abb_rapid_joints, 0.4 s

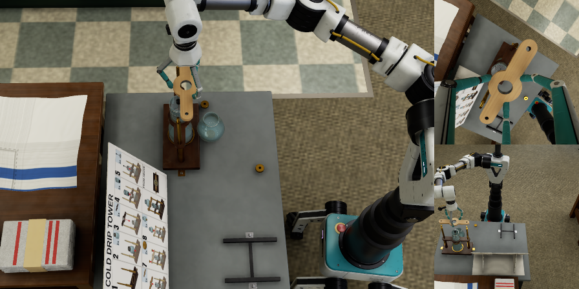R joints 102 30 -79 51 -94 106 13, 696 -216 331, 0 0 -100, -99 -14 0, 69, tips 0 -44 199, 34 18 199, -34 19 198. Torso joints 306. Camera 561 590 1614, 2 -44 -90, -99 -10 3
MoveAbsJ [102.4,30.2,-79.4,51.5,-93.9,106.1,13.3], vmax, fine, tool0;
g_MoveTo 68.7;
Set_thumb [0.0,-44.4,198.6];
Set_index [34.1,18.0,198.7];
Set_middle [-34.4,18.7,198.4];
Set_torso [306.2];

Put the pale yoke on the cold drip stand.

MoveAbsJ [102.5,29.0,-79.6,49.2,-94.3,105.8,12.2], vmax, fine, tool0;
g_MoveTo 53.9;
Set_thumb [0.0,-14.3,192.5];
Set_index [9.8,-5.1,190.8];
Set_middle [-9.4,-7.3,189.4];
